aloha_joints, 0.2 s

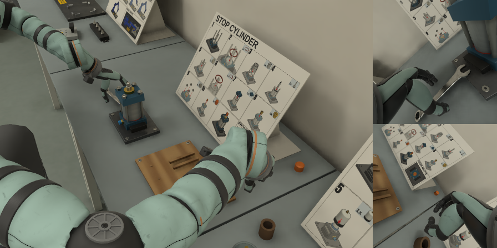R joints 63 76 -62 90 94 -49 24, 584 -343 108, 0 0 -100, 94 34 0, 6, tips 15 26 91, 15 53 92, 6 36 62. L joints 44 69 -59 124 50 -79 107, 457 242 21, 0 -7 -100, -99 -14 1, 54, tips 12 -8 104, 20 -75 105, 5 -75 105. Torso joints 234. Camera 221 -711 687, 36 68 -64, 88 -47 0
[0.765, 1.203, -1.034, 2.156, 0.872, -1.385, 1.863, 0.67, 0.012, -0.008, 0.104, 0.020, -0.075, 0.105, 0.005, -0.075, 0.105, 1.096, 1.334, -1.085, 1.574, 1.644, -0.862, 0.420, 0.08, 0.015, 0.026, 0.091, 0.015, 0.053, 0.092, 0.006, 0.036, 0.062, 0.234]

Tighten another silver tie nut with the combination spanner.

[0.757, 1.192, -1.040, 2.147, 0.851, -1.386, 1.864, 0.39, 0.012, -0.021, 0.104, 0.020, -0.063, 0.105, 0.005, -0.063, 0.105, 1.097, 1.334, -1.085, 1.573, 1.644, -0.863, 0.420, 0.08, 0.015, 0.025, 0.090, 0.015, 0.053, 0.092, 0.006, 0.036, 0.063, 0.234]
